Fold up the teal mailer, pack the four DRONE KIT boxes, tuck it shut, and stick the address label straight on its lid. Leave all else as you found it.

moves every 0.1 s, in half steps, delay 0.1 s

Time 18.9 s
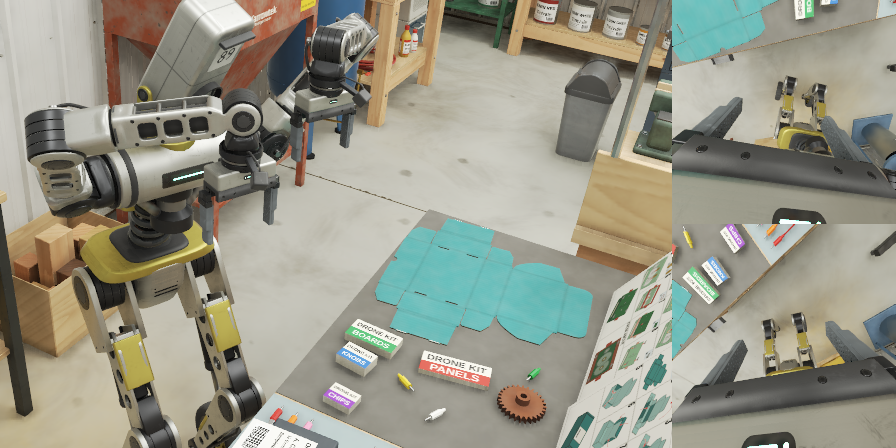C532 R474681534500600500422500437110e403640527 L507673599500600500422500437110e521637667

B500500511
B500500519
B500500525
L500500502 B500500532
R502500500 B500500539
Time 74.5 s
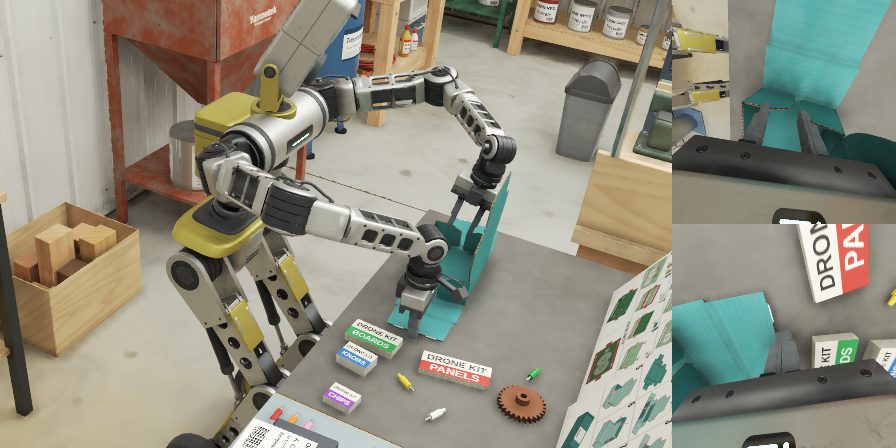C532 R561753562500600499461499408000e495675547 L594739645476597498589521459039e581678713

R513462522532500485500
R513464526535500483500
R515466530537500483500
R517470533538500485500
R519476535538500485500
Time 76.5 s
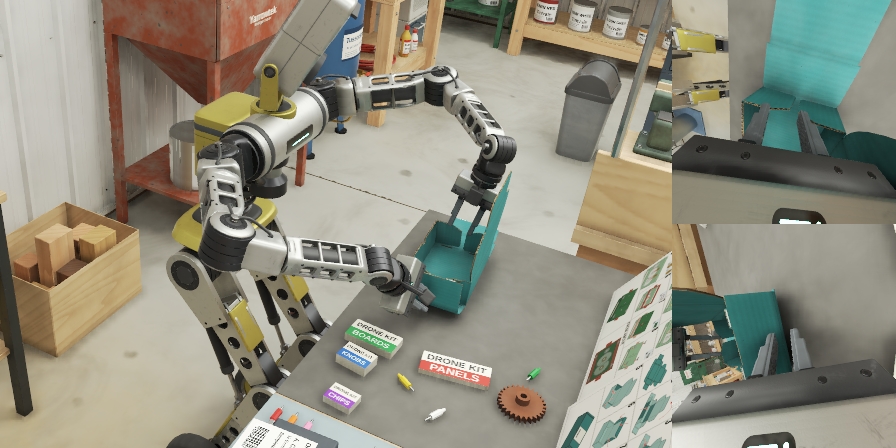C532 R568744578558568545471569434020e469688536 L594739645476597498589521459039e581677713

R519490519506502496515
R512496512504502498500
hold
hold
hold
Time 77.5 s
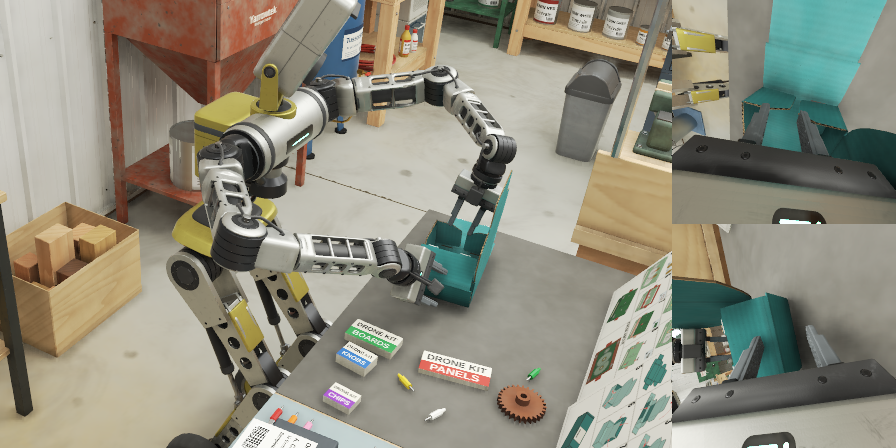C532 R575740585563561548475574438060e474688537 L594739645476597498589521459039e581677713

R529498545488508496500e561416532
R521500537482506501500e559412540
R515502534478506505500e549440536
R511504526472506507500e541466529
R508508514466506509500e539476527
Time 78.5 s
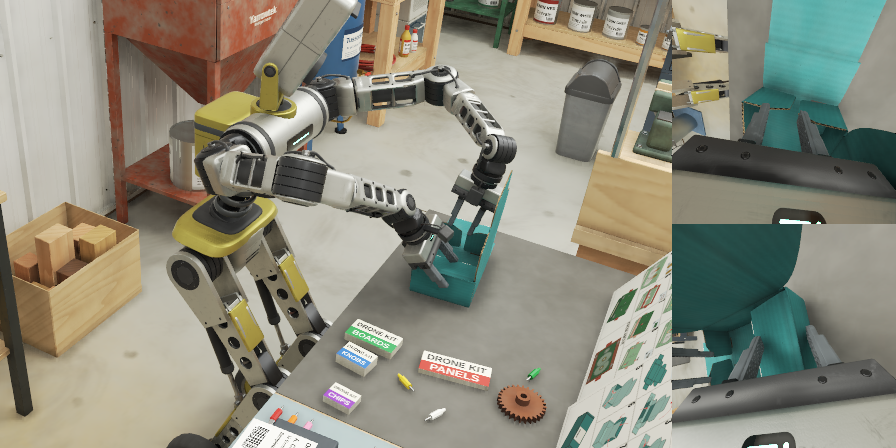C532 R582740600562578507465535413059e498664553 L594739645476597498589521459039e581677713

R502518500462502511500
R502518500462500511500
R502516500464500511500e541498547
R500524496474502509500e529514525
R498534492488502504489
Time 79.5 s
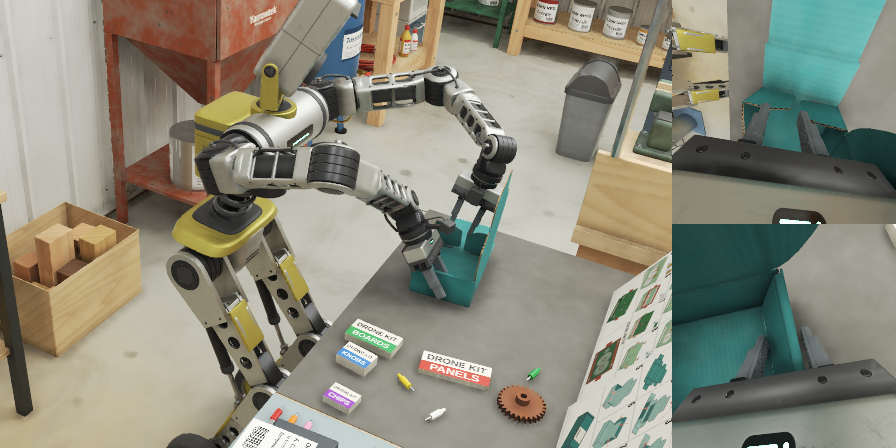C532 R581750597553580472462492408046e513665568 L594739645476597498589521459039e581677713

R502502498500500502490
hold
R502500498
R502500498500500500497
hold
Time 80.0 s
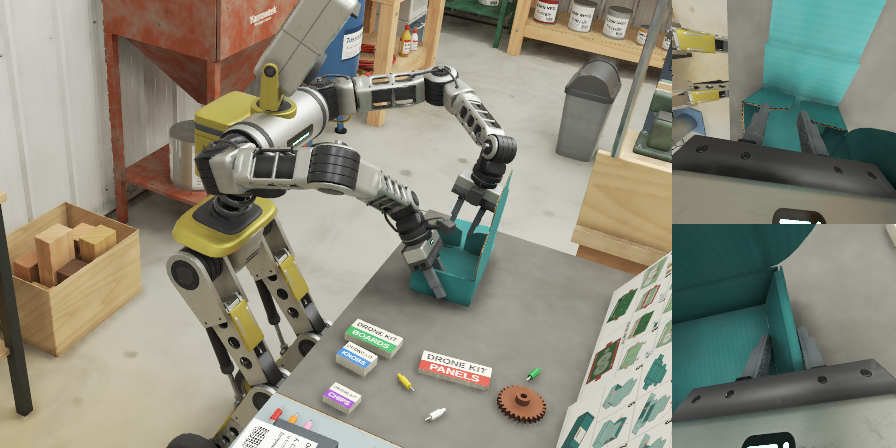C532 R581750597552581472462492408035e513665568 L594739645476597498589521459039e581677713

R502502496498500500497
R500502490494500502490
R498502484494502502490
R495506482494502502490
R495506482494502502490 L500522502
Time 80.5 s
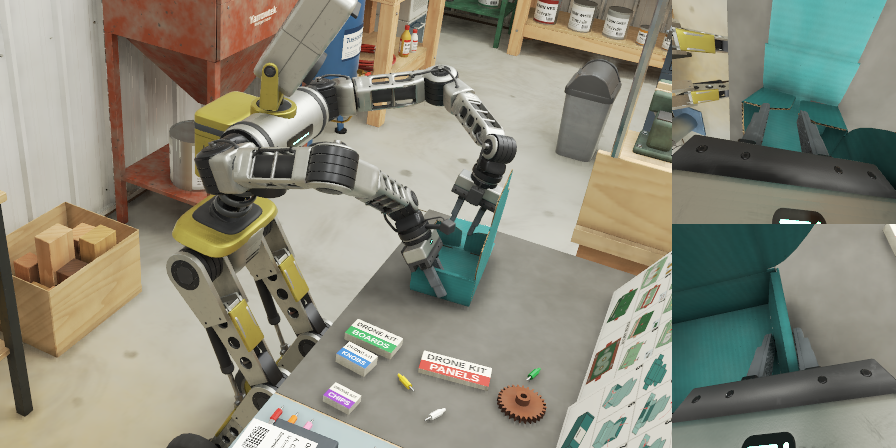C532 R581750596552580472463492407025e513665567 L594739645476597498589521459039e581677713

R498504488496502502490
R502504494504502498490
R504504500514502494493
R504504502512502494500
R504504500504502498496
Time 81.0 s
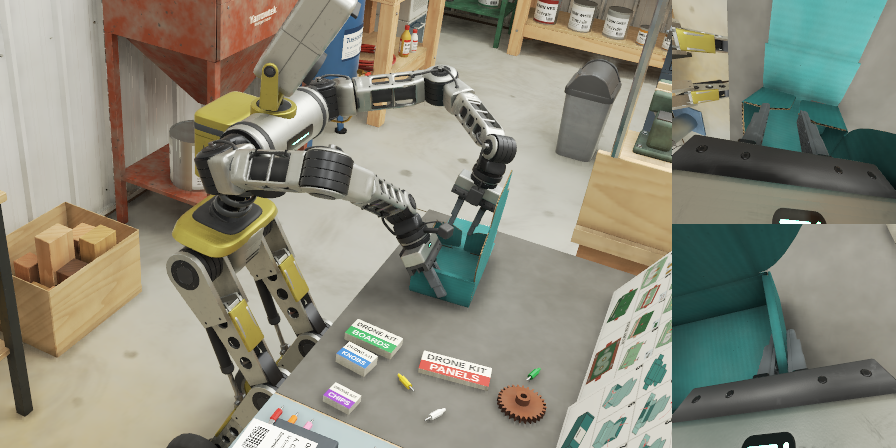C532 R580750595554581478463499407009e510665564 L594739645476597498589521459039e581677713

hold
hold
R502516498498502500504
R502528498
R502540498500502500500
R502548500e512538496
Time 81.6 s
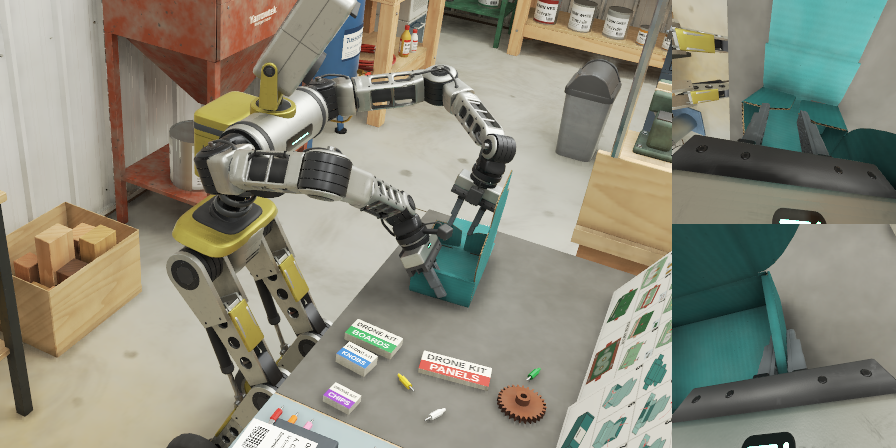C532 R580750595555581478463500407009e510666563 L594739645477597498589520459039e581677713

R502548498
hold
hold
R500528500 L506492504500494496500
R500514500 L510466508498494490493
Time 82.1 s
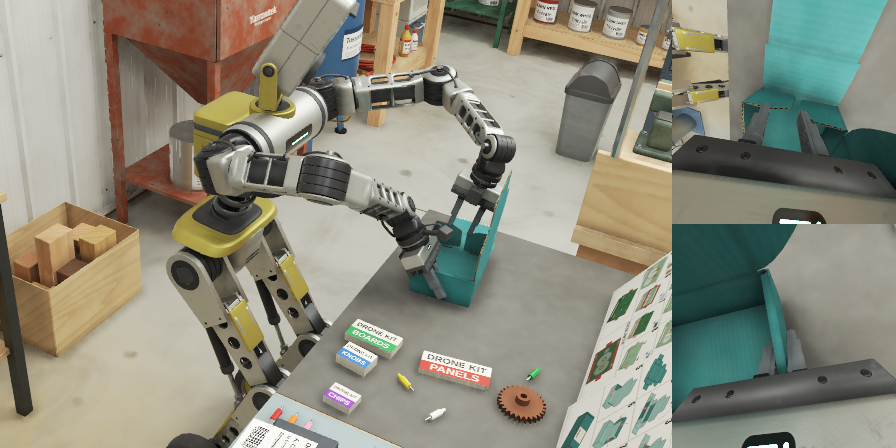C532 R580751595555581478463500407009e510668562 L594739645477597498589520460039e581677713

R500510500 L516458515494518484500
L519472525492546484492
R500510502 L523486531494558486500
R498510500 L525490533494562486494
R494510494500504500500 L523492533494562486500
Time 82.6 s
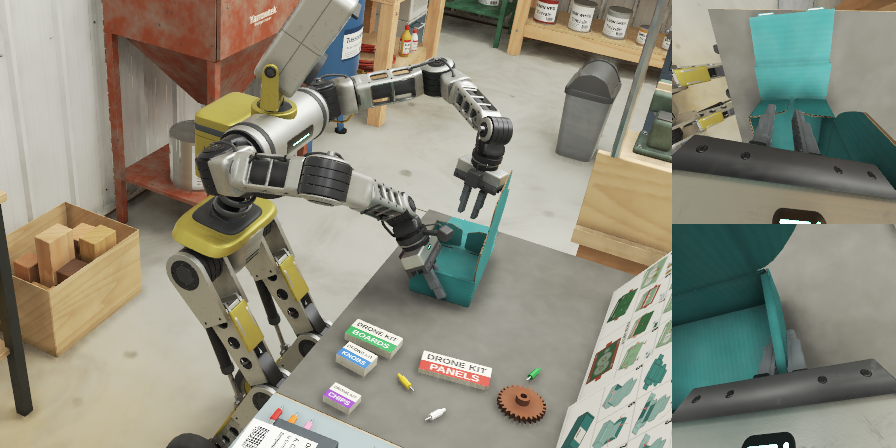C532 R580751595554581478463500407009e510668562 L598732651489599497575507434018e579674720

R488510486500508500500 L523498535496562488494
R481510481498508500500 L523508535496562490500
R483510481498508500500 L525520537498562492497e495508530
R490510486 L525532539500562494500
L527540539502564494500
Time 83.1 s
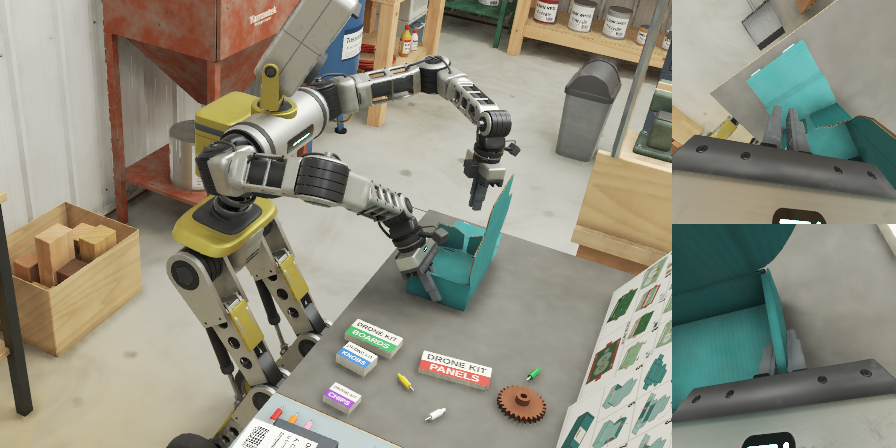C532 R578751592553581475457500410009e508668560 L604733660496600497532498405009e578676729

L527546541502564496500
L527546541502564498491
L527548541504562498500
L527544539504558496500
L517528523502538498500
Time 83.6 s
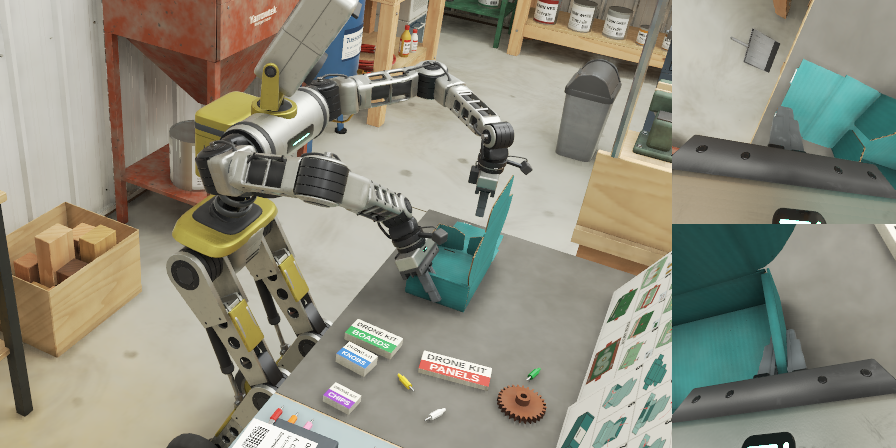C532 R577751591553581475457500410009e508668560 L611745673499600500469500405000e577682735

L506510508
hold
hold
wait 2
L498498498
hold
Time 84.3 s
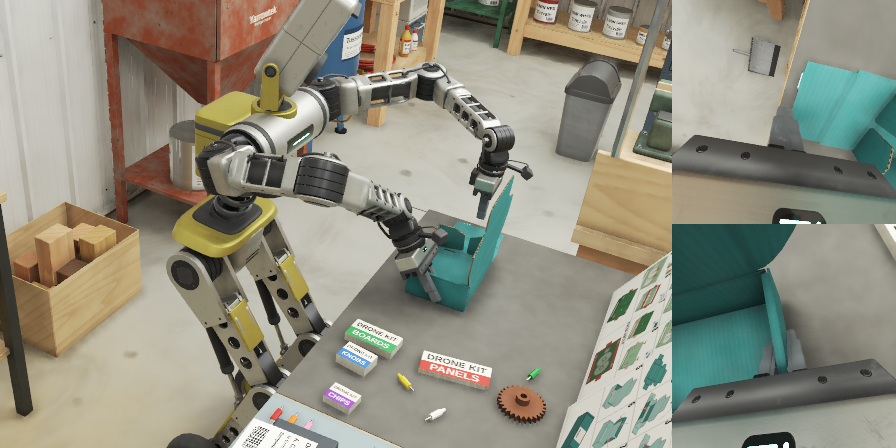C532 R577751591553581475457500410009e508668560 L613747675500600501459500409000e577684736

hold
hold
L506518498500502500500
L512534496500504500500
L510536498500504500500
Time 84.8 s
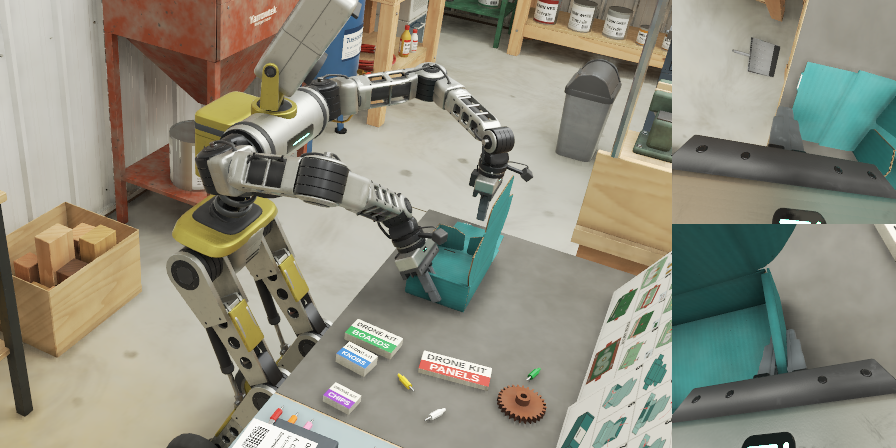C532 R577751591552581475457500410009e508668560 L613749674500600501458500409000e577684736

L504526498
L496514492
L494506484
L496502486
L498498492e502494494
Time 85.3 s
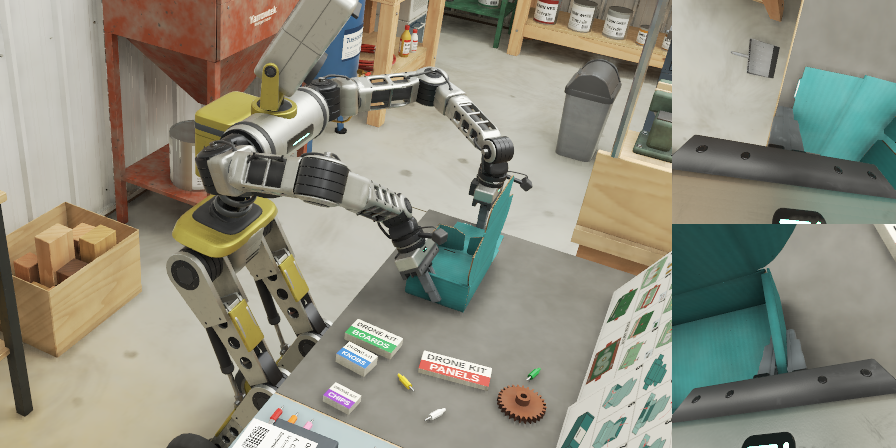C532 R577751591552581474456500410009e508668560 L613754673500600501457501410000e578687734

L496480492e500482496
L494460488496500502500e498480500
L491452482484500508500
L491458480472500515500
L489462476467502517500
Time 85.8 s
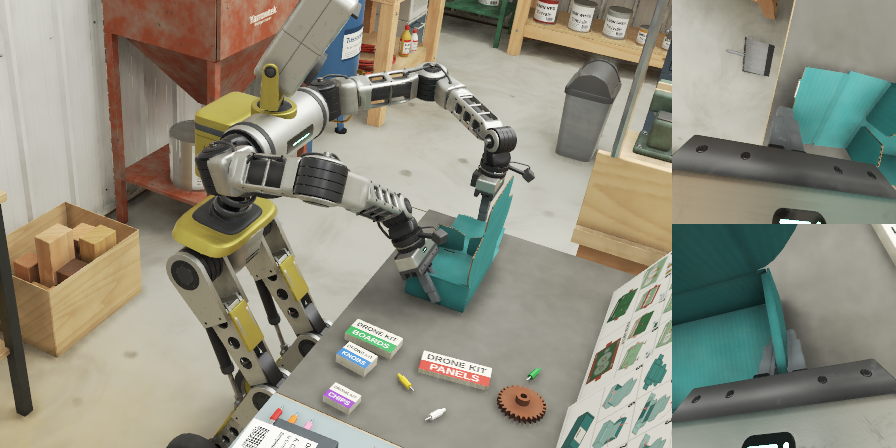C532 R577751591552581474456499410009e508667560 L613746671497600495457494410000e577684734

L487466474465500517500
L485468470465500517500
L485472466463500519500
L483476465463500519500
L483486465464500515500
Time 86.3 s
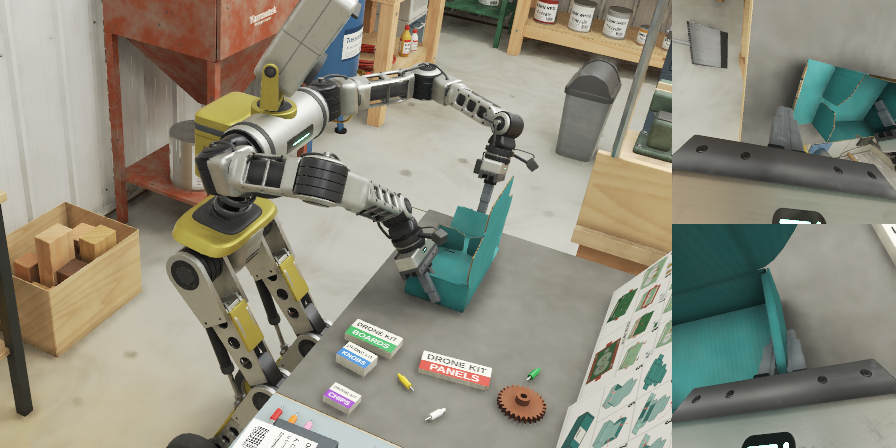C532 R577751591552581474456499410009e508668560 L609738664482591464461460417000e575686740

L489510474468494503500
L496534486470486493500
L498544494474482487500
L498544496476482485500
L498542496478482485500
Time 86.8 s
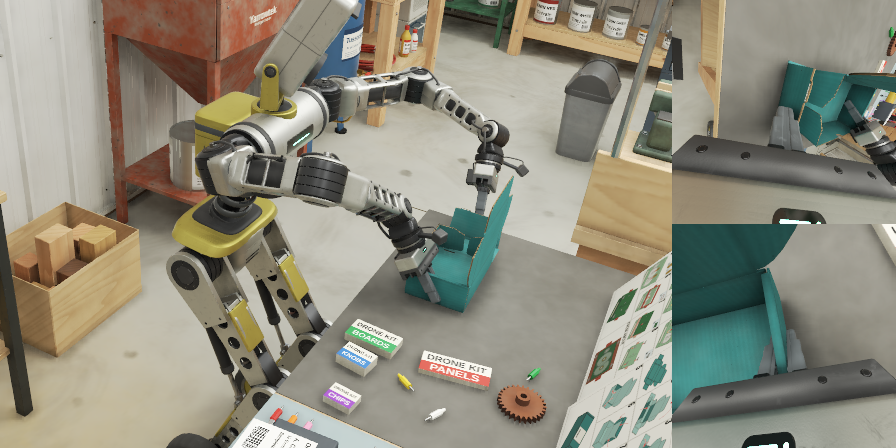C532 R577751591552581474457499410009e508667560 L607743660490579439466440428000e570693749

L498536496482482487500
L496510492488488492500
L494484488492494496500
L496474486494498500500
L498476486494500502520
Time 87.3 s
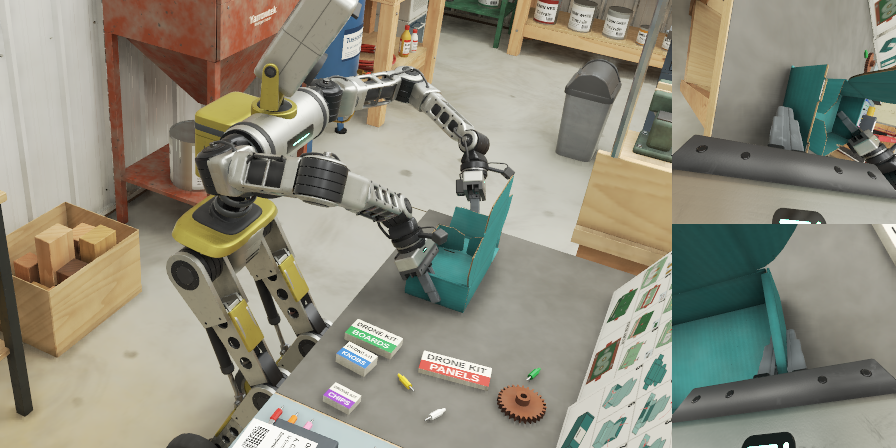C532 R577751591552581474457499410009e508667560 L607746659504570429468434432000e565696756

L499480482494500502500
L499484478492498502531
L497484472490498502500
L497486472490498500515
L499492480494498500500e506494494
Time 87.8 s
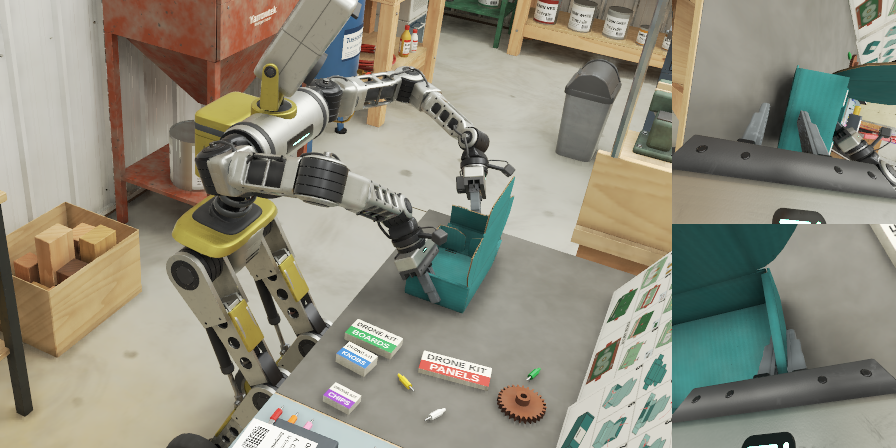C532 R577751591552581474455499411009e508668560 L606741654504565424470428437053e565695756

hold
L502502496
L502502498
hold
hold
L499494474498500498505
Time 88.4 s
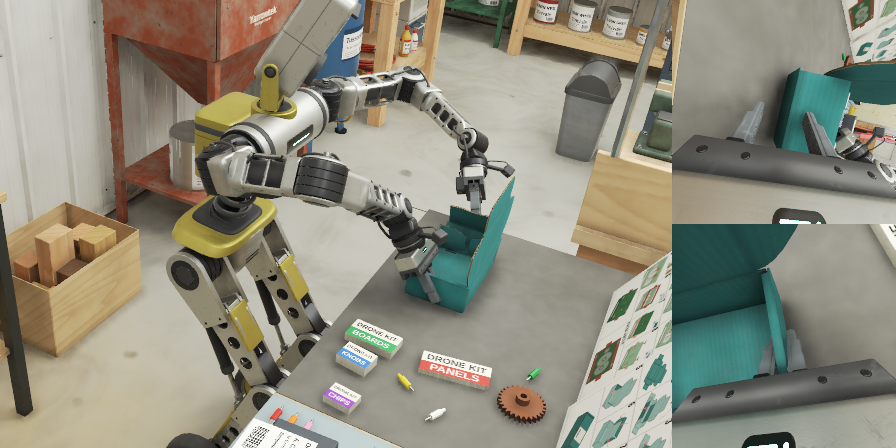C532 R577751591552581474455499410009e508668560 L605740652504563423471427438055e566695755

L494486448496498496500
L488486434496494494500
L484492438498490492500
L478498443510490486500
L474500449519490479500
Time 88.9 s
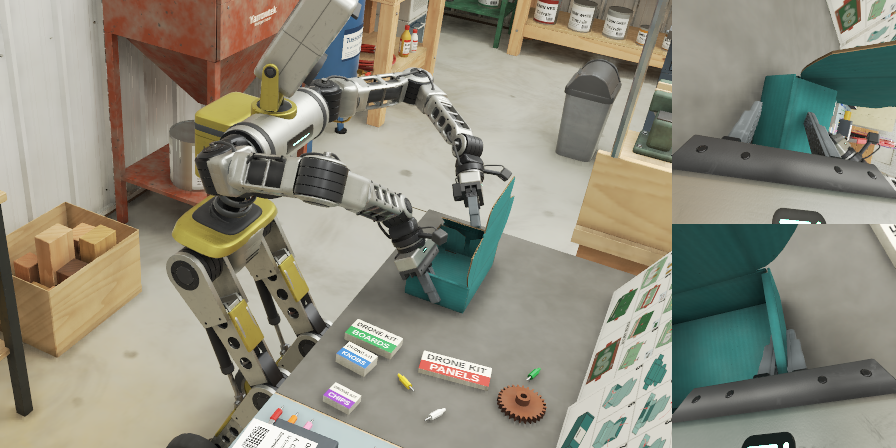C532 R577751591552582474456499410009e508668560 L602738639511561422469427439060e570694749

L481502465527492475500
L491506482531494477500e521466453
L498508490531496477500
L498508490531498479500
L498510492531498479500
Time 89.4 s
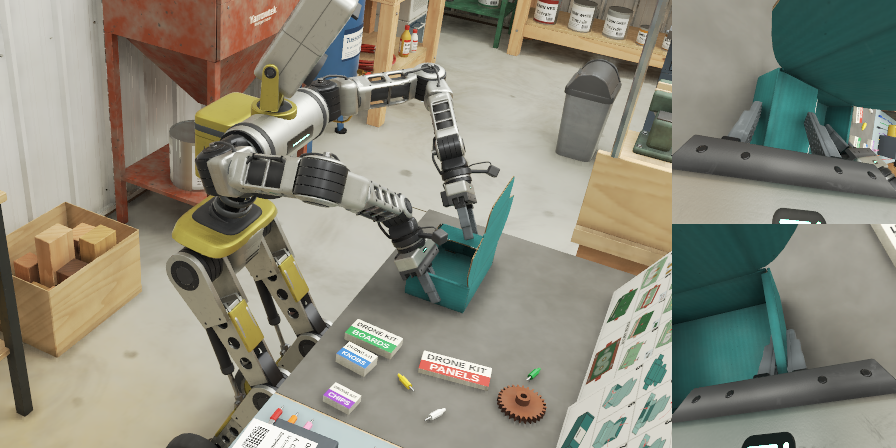C532 R577751591552582474456499410009e508668560 L599738633530575441460454421060e576685737

L498514494531498479497
L498516496531500479500
L498516496531500479496
L498518496531500479500
L498522496529500481500
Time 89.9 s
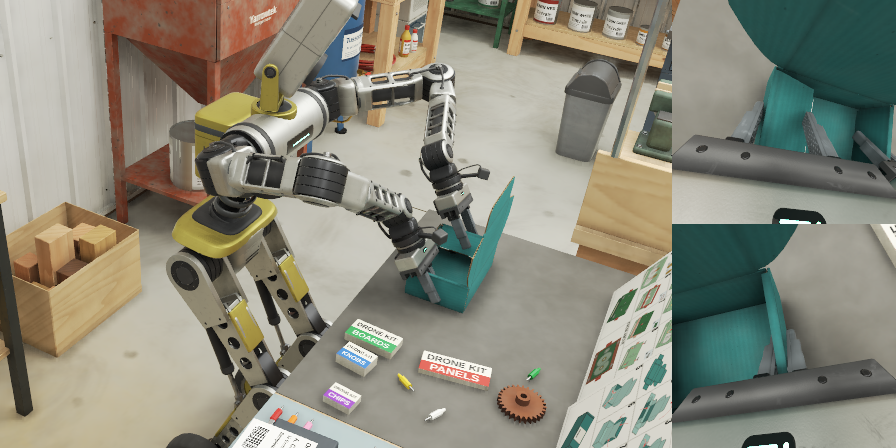C532 R577751591552582474456499410009e508668560 L599741632547581465456488411055e580680723

L500532500518500489500
L502540506508500498491
L506542512508502500500
L506540512512502498490
L506524512510500498490
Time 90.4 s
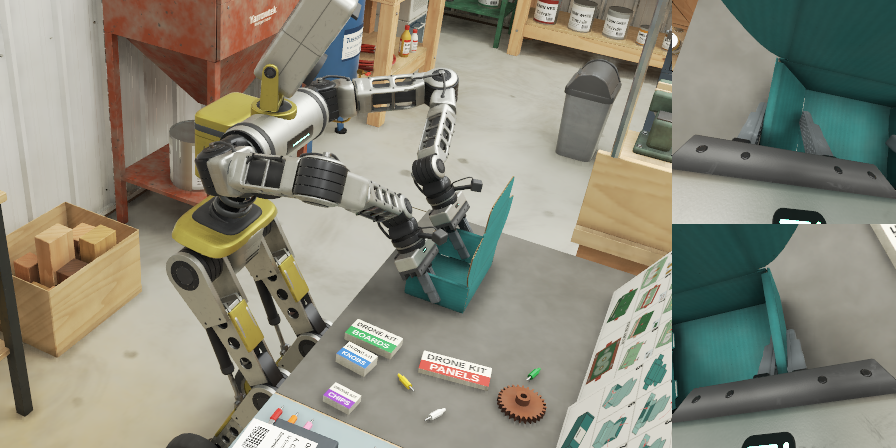C532 R577751591552582474456499410009e507668560 L599746633554581476455503411046e581680714

L500516504506500500493
L502508506506500500500
L502508508506500498490
L504508512506498500490
L508508514506498500490
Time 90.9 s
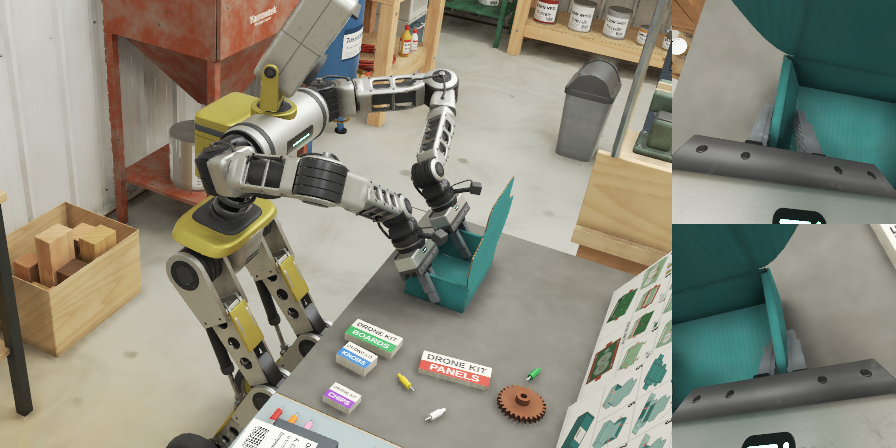C532 R577751591552582474457499410009e507668560 L600749635556580479455508411029e581680714

L508508512508498500490
L506508510506498500490
L504510506498498504490
L502510502490498508490
L500510500492498506492
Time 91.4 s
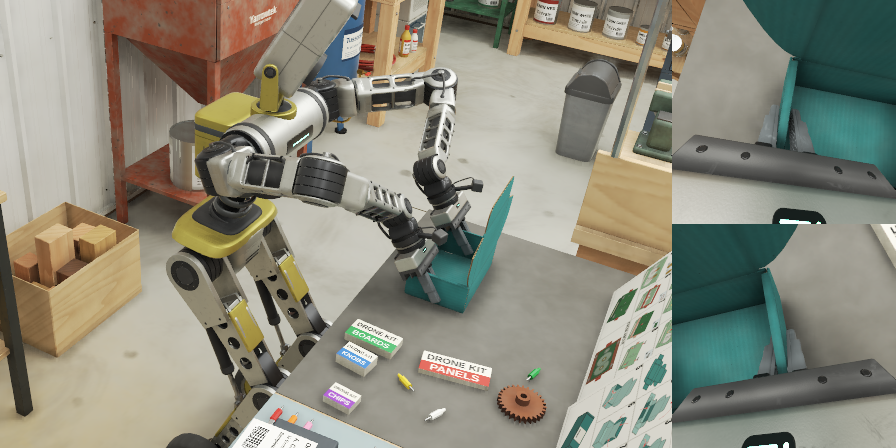C532 R577751591552582474456499410009e507668560 L601748637554580476455503411012e581681717

L500510498
L498510496502500502497
hold
L498512496502502504497
L498522496
L498534496
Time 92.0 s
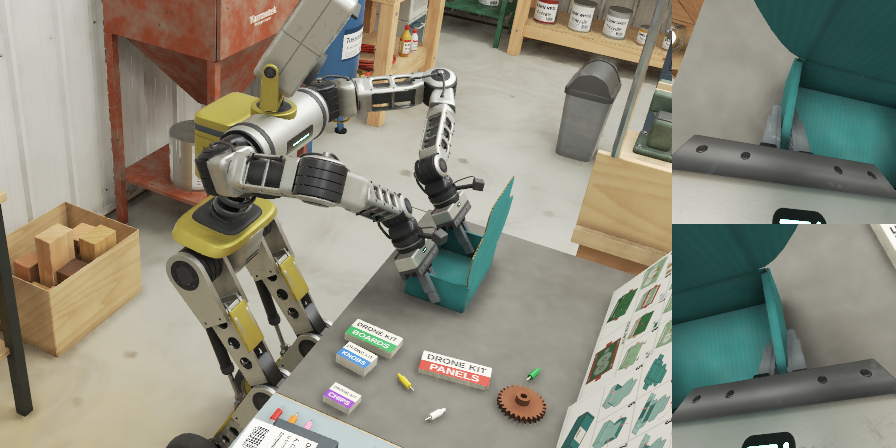C532 R577751591552582474456499410009e507668560 L601748637554580474456501410009e581681719

L498544496
L498552498e504518488
L498548498
hold
hold
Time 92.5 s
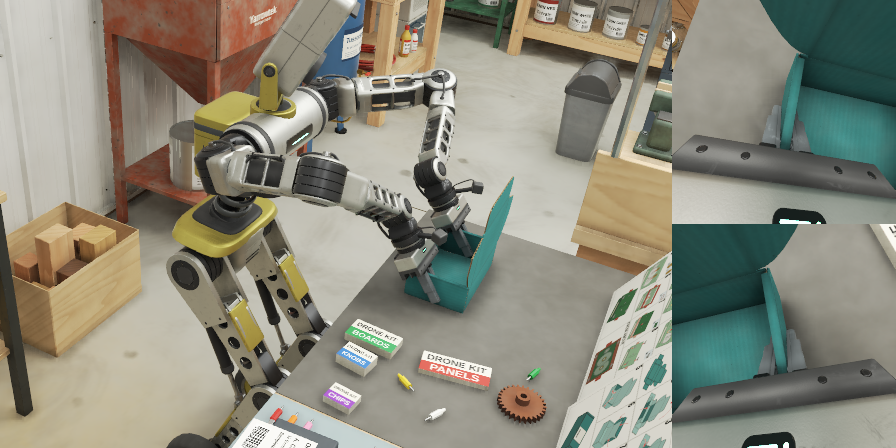C532 R577751591552582474456499410009e508668560 L602750637554580474456501410010e581682718

hold
R502504504500498498523 L498518498500502504523
R500494506 L496494498
R490460510 L486456504
R476422513 L476418513
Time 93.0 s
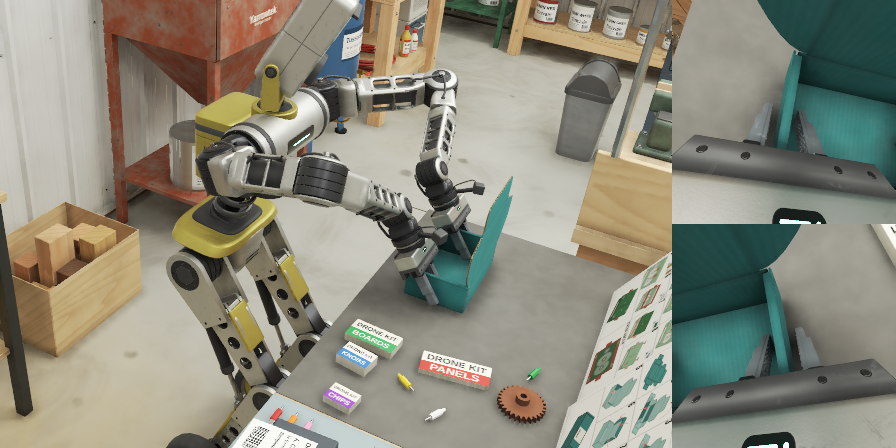C532 R576750591552582475457499410032e507667560 L601749637552582474455500411032e581682718

R464406509500500500500 L471406521
R458418497502502506511 L475414531502498504500
R447458464511504520500 L486434558508498514500
R436496432517504531510e424500452 L497454586513500522500
R433518414519504535500e424516450 L503470602515500528500
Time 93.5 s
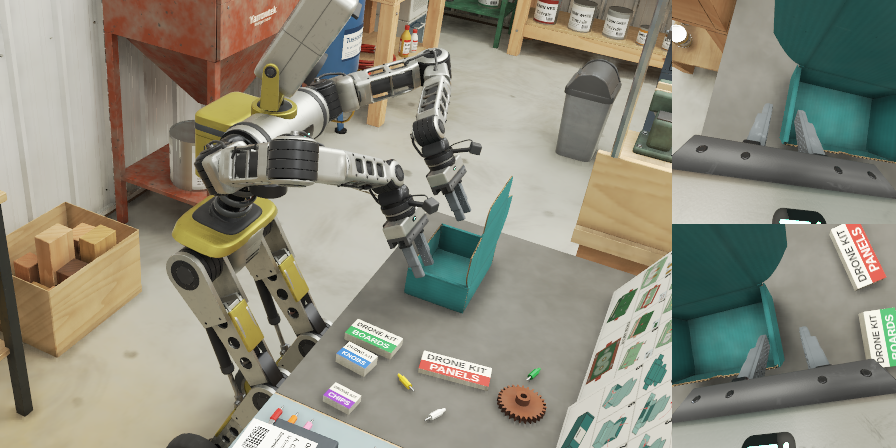C532 R567732589547585476456499410043e495656555 L595729644549584476456500410032e577672728

R433522412519504535509 L505476606517500529497
R431522412519506535500 L507476608517498529500e464506573
R431522412519506537510e445550460 L507478600515498528500e468508561
R431522414519504537500 L502486564509500520500e479506537
R437522420519504533500 L501496524
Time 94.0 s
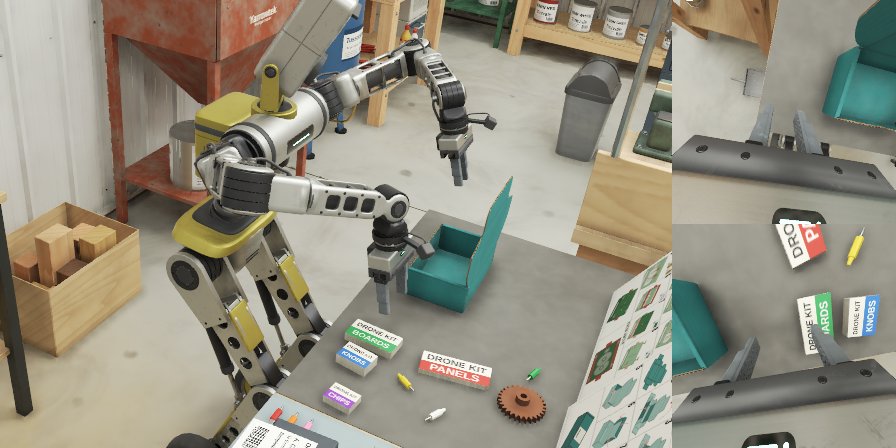C532 R547737564512599493452500413072e476664543 L596721673525596488456500410029e567673749

R460514449511502520500
R485506480502502508500
hold
hold
R500500500500500500500
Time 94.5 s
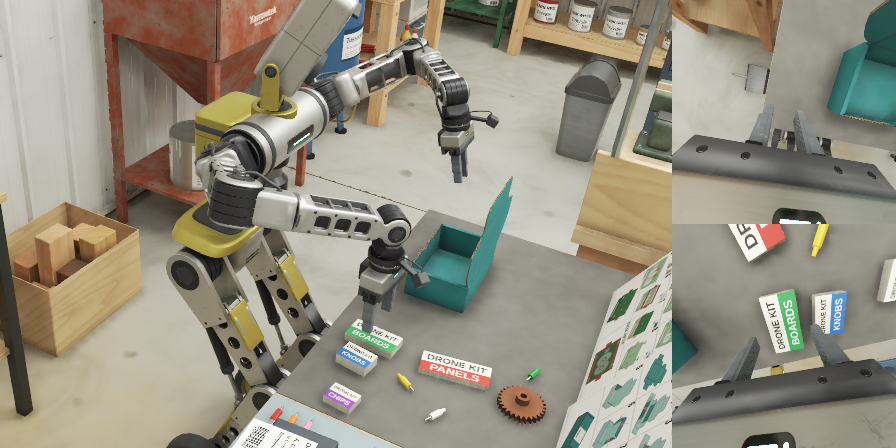C532 R541740555500600499450499413072e472669540 L596721674523597489456500410029e566673751

hold
R500520500
R498560498500502500500e504536490
R498574498e508544490
R498556500
R500528500
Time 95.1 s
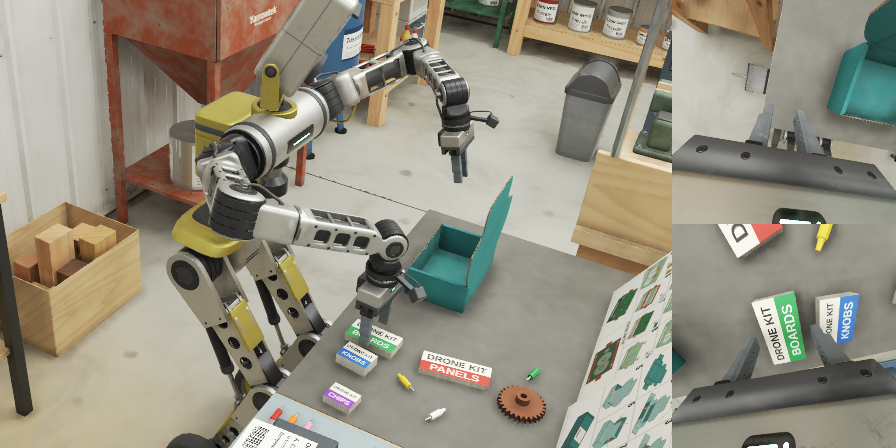C532 R540749555499600500449500414072e473675538 L596721674523597489456500410029e566673750

R500512500
R500504500500500500460
R500500500500500500460
R500500500500500500460
R500500500500500500490
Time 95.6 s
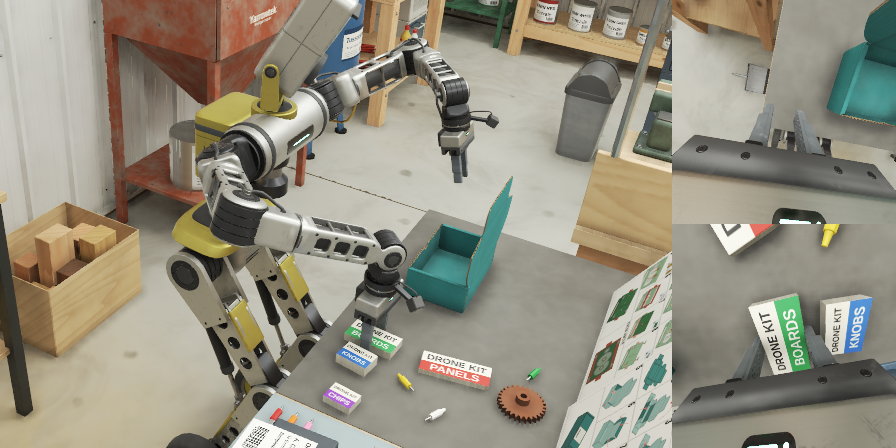C532 R540753555500600500449500414053e473677538 L596721674523597489456500410029e566673750

R500492500500500500490
R500478500500500500490
R500454500
R500432500
R500416500
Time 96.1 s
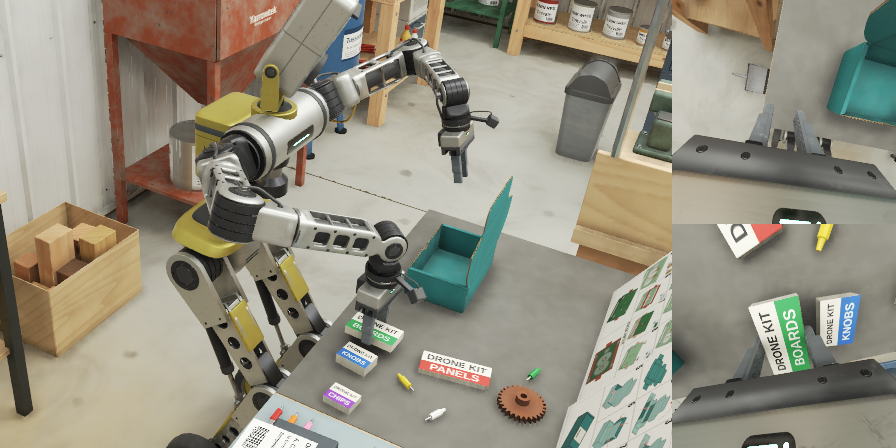C532 R540748555500600500449500414053e472675538 L596721674523597489456500410029e566673750

R500412500e490466508
R500432500
R500466500
hold
hold
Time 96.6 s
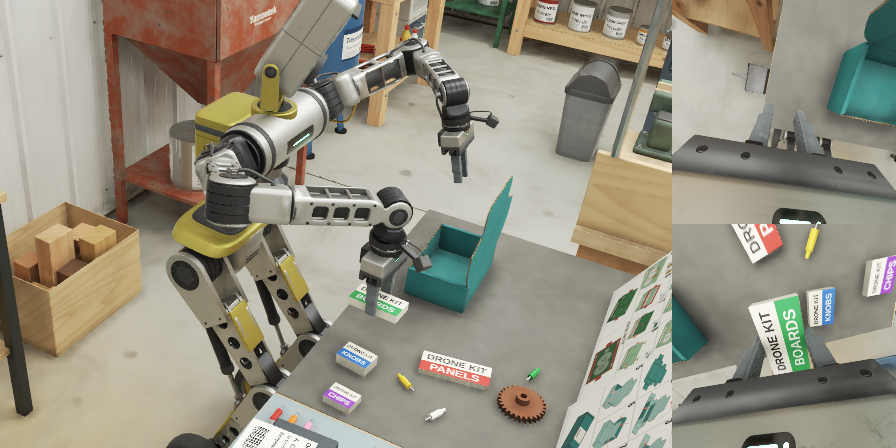C532 R540730555500600500449500414053e470669540 L596721674523597489456500410029e566673750

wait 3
R498500502
hold
hold
R500500500
hold
R504500506500504500500
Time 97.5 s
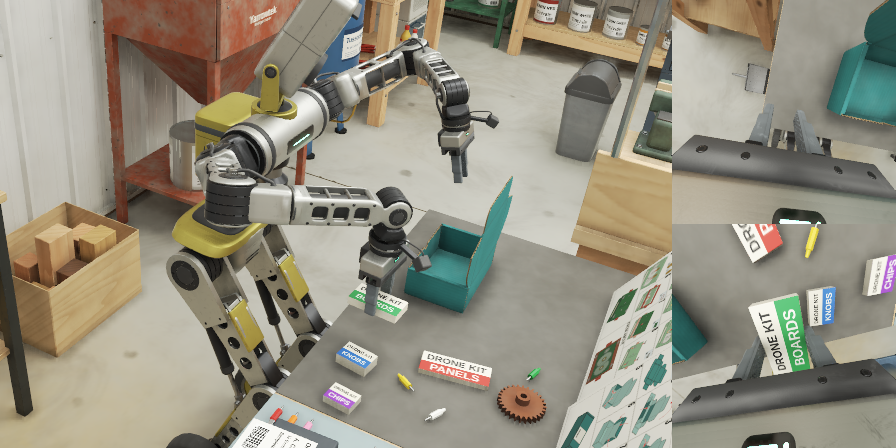C532 R540731555500600500449500414053e470669540 L596721674523597489456500410029e566673750

R529500537500528500500
R558500572500552500500
R573500592500564500500
R573500594500566500500e594472547
R573500592500566500500e592472555
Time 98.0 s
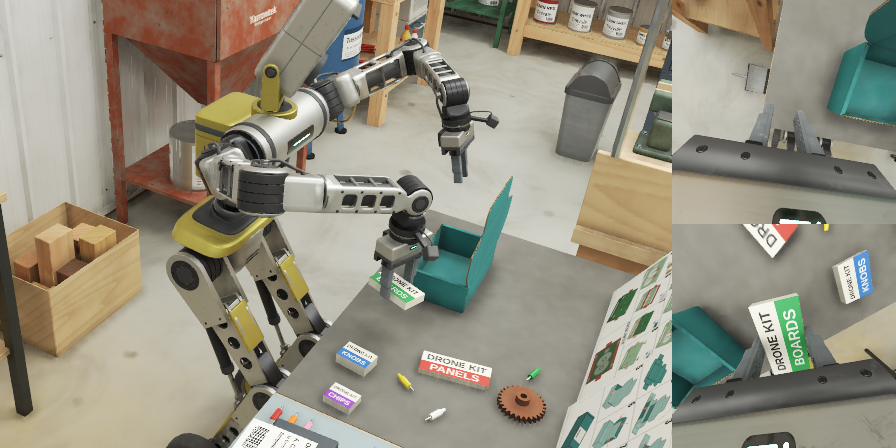C532 R550731568499600499425499434053e483666544 L596721674523597489456500410029e566673750

R573500592500566498500e588480559
R573502592500566498500e584488565
R571502592500566498500e580492572
R571500590500566498500e574498576
R571500590500564498500e571502582
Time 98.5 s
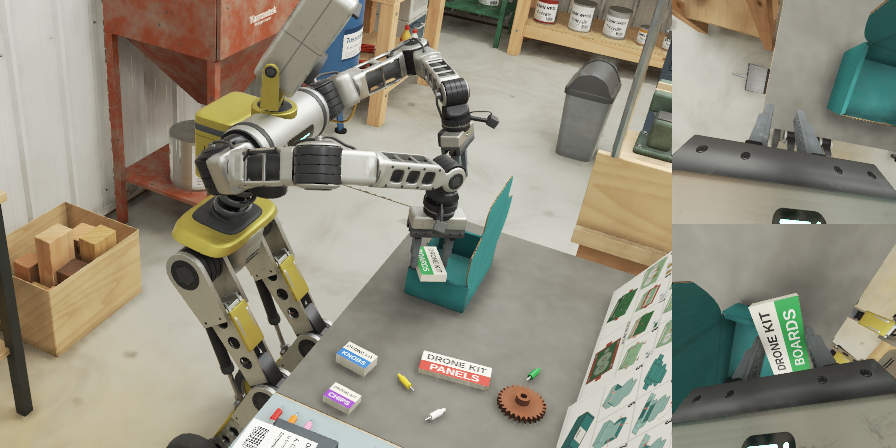C532 R568731593499600499401499489053e506661562 L596721674523597489456500410029e566673750

R571502588502564500500e567510588
R567508582502560500500
R546536557500542498500
R523566529500522498500
R508582508500508498500
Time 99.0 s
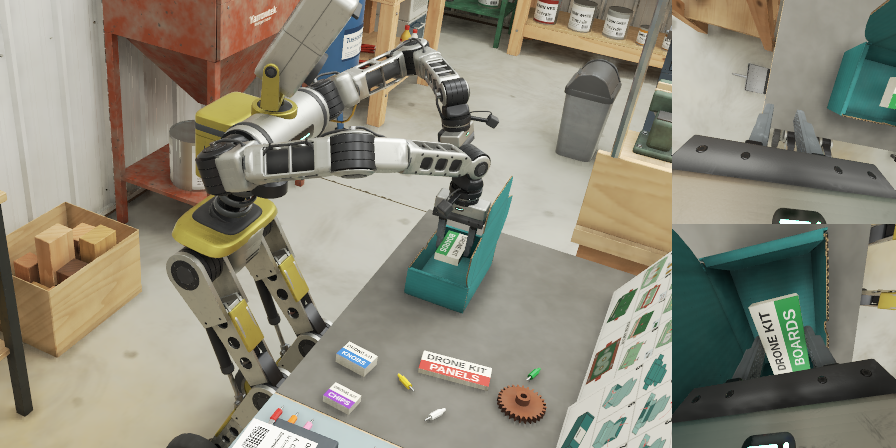C532 R585734615499600500409499540053e522665583 L596721674523597489456500410029e566673750

R502582500 L500500500
R500562498500500500500
R500538498
hold
R498504500
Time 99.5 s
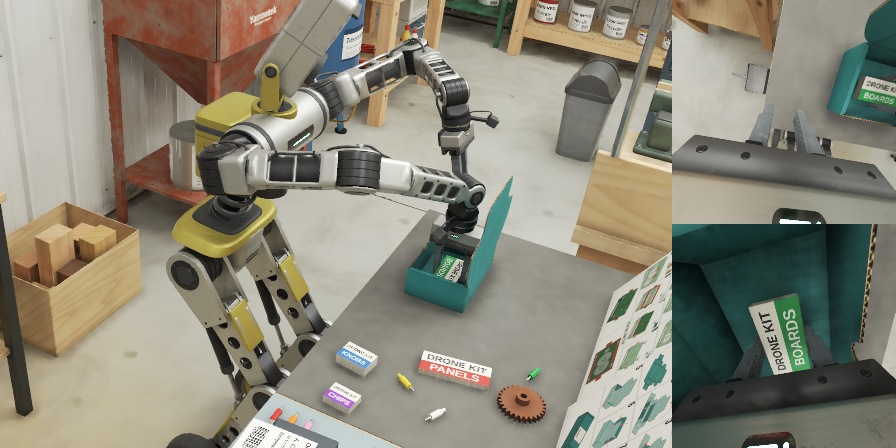C532 R586752615499600500410499544053e525674584 L596721674523597489456500410029e566673751

hold
hold
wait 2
R500500500500500500513
hold
hold
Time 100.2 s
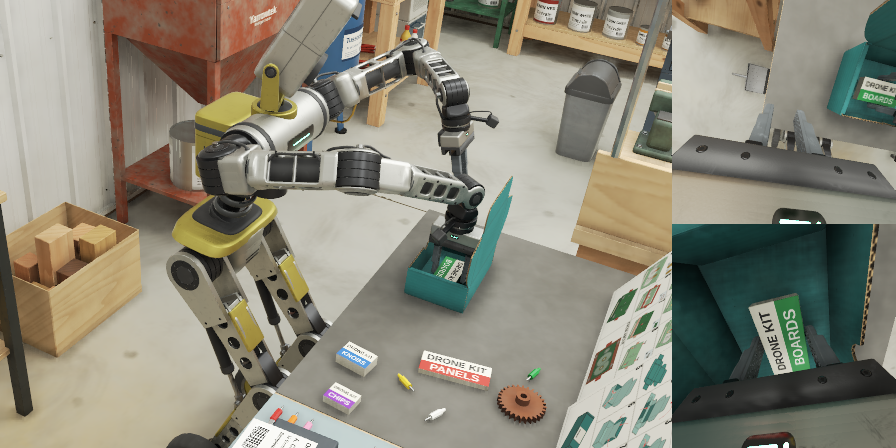C532 R586752615499600500410499544066e525674584 L596721674523597489456500410029e566673751

hold
R500474500
R500430500
R496402492500504500500
R485400480500510500500e472440487
